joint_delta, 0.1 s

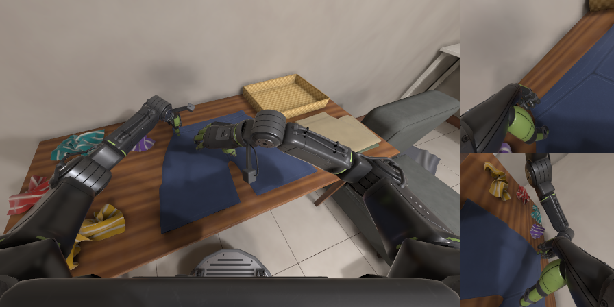R joints 58 27 -62 119 50 -65 -6, 432 45 941, 40 10 -91, 14 98 17, 96, tips 15 -12 123, 21 106 124, 4 106 125, -13 107 122, -28 104 102. L joints 58 27 -55 62 34 -63 41, 671 244 807, 0 -1 -100, -98 -18 0, 49, tips 15 -15 124, 21 -79 126, 4 -79 125, -12 -79 122, -27 -81 109. Torso joints 389. Base. Head 0 52. Camera 99 1 1351, 61 0 -79, 0 -100 0

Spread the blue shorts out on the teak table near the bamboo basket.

R506486500500578437562500t500500500r500500500l500500500 L500500500500500500500499t500500500i500500500m500499500r500500500 B500500500 E501500
